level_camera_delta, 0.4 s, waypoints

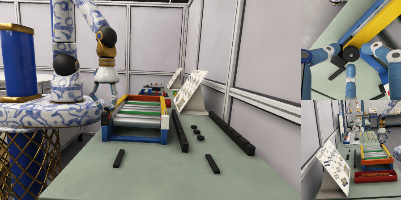R -157 160 674, 1 100 0, 98 -1 20, 40, tips 0 -28 146, 24 14 147, -24 14 147. Base. Camera 286, 1 19 98, 100 -4 0

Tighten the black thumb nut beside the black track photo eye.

R500499500499390500499t500501500i499500500m500500499 B500500500
